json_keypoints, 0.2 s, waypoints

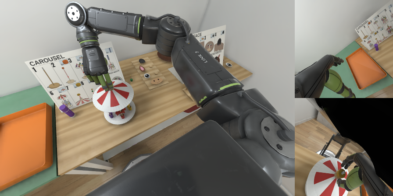R 435 -38 256, -1 -1 -100, -98 18 1, 38, tips 15 20 125, 23 73 125, 6 74 125, -10 40 66, -22 39 60. L 330 484 396, -1 0 -100, -100 0 1, 96, tips 15 12 123, 21 -106 124, 4 -106 125, -13 -107 122, -28 -104 102. Base. Head -29 54. Camera 86 -31 580, 51 -28 -81, -48 -88 0
{"right": {"points": [436.5, -36.7, 376.4, 463.6, -43.5, 256.1, 406.3, -33.0, 256.7], "thumb": [15.2, 20.0, 124.6], "index": [23.5, 72.9, 125.0], "middle": [6.2, 73.7, 125.1], "ring": [-9.9, 40.2, 65.9], "little": [-21.5, 38.7, 59.7]}, "left": {"points": [331.1, 484.6, 516.4, 272.1, 484.0, 396.9, 388.1, 484.4, 396.0], "thumb": [15.1, 12.0, 123.1], "index": [21.1, -105.6, 124.2], "middle": [4.0, -106.2, 125.3], "ring": [-12.5, -106.9, 121.5], "little": [-28.1, -104.4, 102.2]}, "base": [0.0, 0.0, 0.000], "head": [-0.498, 0.949]}

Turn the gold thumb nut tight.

{"right": {"points": [436.4, -37.2, 376.2, 464.0, -44.0, 256.0, 406.8, -33.5, 256.4], "thumb": [14.5, 19.6, 124.7], "index": [23.5, 72.8, 125.0], "middle": [6.2, 74.2, 125.0], "little": [-21.4, 38.7, 59.8]}, "left": {"points": [331.7, 482.9, 516.8, 272.7, 482.5, 397.3, 388.6, 482.8, 396.3]}, "base": [-0.1, -0.1, 0.000], "head": [-0.497, 0.949]}
